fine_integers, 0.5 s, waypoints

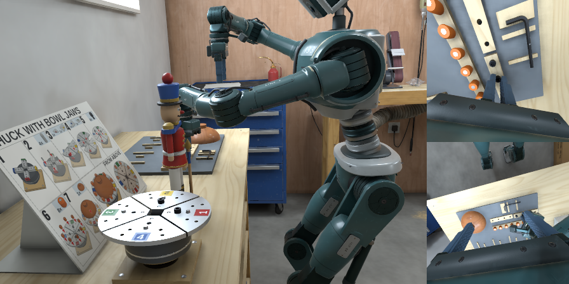R 402 -108 283, 0 0 -100, 0 100 0, 110. L 526 10 42, 1 0 -100, -87 49 0, 11. Base. Camera 262 1182 403, 14 -96 -26, -99 -12 -6
40224,-10820,28303,-47,-31409,-7,11000,52644,1045,4231,-15842,27048,-8,1133,0,0,0

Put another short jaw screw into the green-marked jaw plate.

40215,-10818,28308,-46,-31408,-9,11000,51102,2978,8469,-16666,26526,-40,0,-2,-8,0
